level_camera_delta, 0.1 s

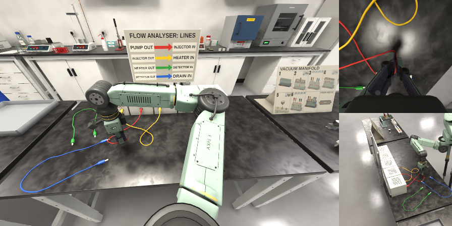R -227 431 334, -1 100 1, 40 1 -92, 3. Base. Head 14 39. Camera 1272, 0 63 78, 100 0 0

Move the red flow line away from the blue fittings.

R507524497499501499497 B500500500
